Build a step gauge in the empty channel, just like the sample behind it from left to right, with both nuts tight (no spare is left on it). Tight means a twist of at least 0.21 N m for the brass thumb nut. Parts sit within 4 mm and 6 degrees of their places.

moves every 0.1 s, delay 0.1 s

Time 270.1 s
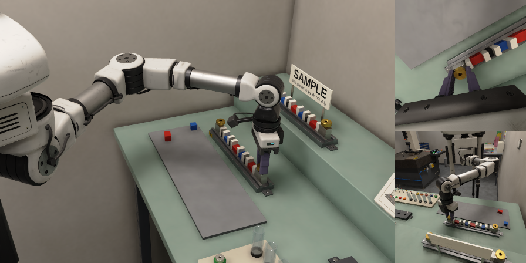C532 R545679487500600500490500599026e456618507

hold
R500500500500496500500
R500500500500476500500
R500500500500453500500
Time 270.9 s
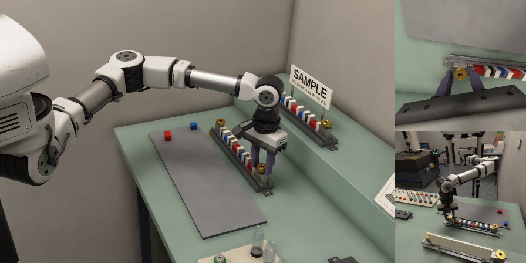C532 R544679487500600500425500566036e456616507

R500500500499438500500
R500500500499438500500
R500500500499438500500e500499500
R501500500500439500500
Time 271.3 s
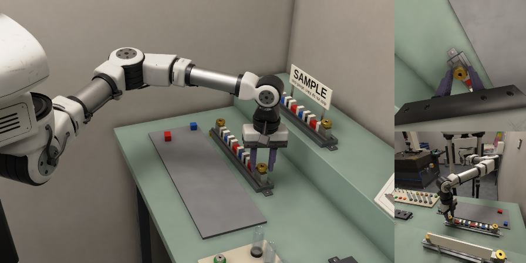C532 R544679487500600500401500485036e457614506

R500500500500439500500
R500500500499438499500
R500500500499438499500
R500500500499438500500
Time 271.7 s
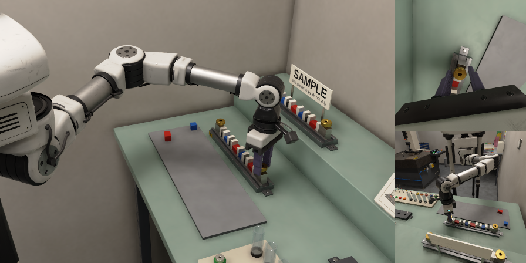C532 R544679487500600500447500415036e457613506

R500500500499438500500
R500499500499438500500
R500500500500438500500
R500500500500438500500
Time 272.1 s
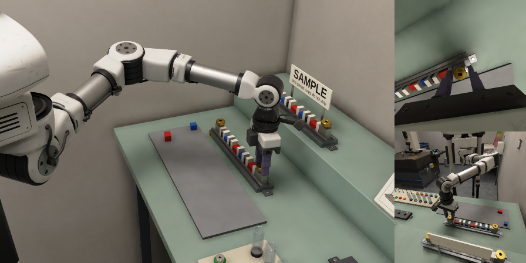C532 R544679487500600500531500405036e456610505

R500500500499439500500
R500500500499439500500
R500500500499438500500
R500499500499438500500
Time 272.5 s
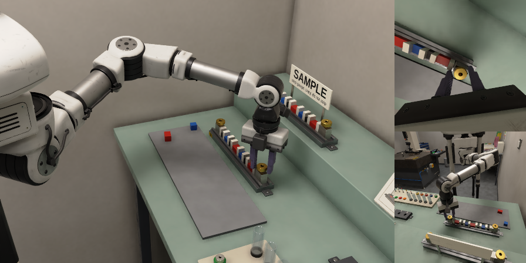C532 R544679487500600500592500461036e457606504

R500500500499438500500
R501500500500442500500
R500500500500462500500
hold
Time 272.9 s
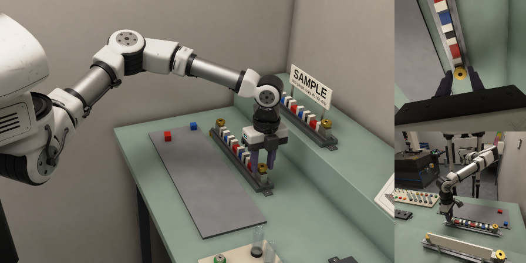C532 R544679487500600500590500544036e458602503

hold
R500501500500500500500
hold
hold
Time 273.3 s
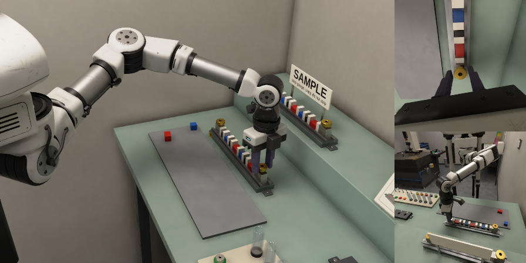C532 R544679487500600500583500556036e457601503

R500500500500500500479
hold
hold
hold
hold
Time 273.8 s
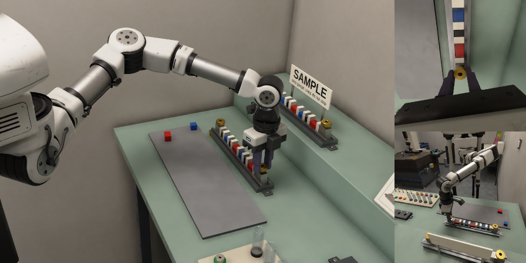C532 R545679487500600500583500556027e458601503

hold
R500500500500513500500
R500500500500536500500
R500500500501554500500
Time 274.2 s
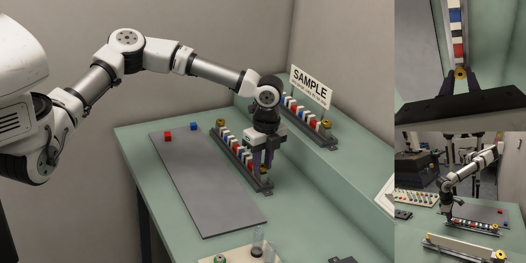C532 R545679487500600500589500546026e457601503

R500500500501561500500
R500500500501562500500
R500500500501562500500
R500500500501562500500
